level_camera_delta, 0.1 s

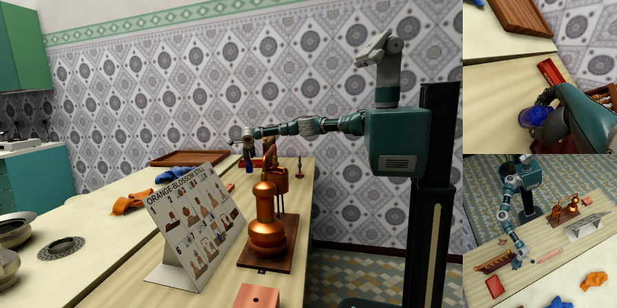R 77 415 1535, 14 99 2, -10 0 100, 37, tips 15 20 124, 24 72 126, 6 72 125, -9 40 61, -21 39 55. Base. Camera 502, -2 22 98, 100 7 0

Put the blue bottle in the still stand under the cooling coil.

R500447499500501500485t501520496i499490498m500490497r500500498l500500499 B500500500
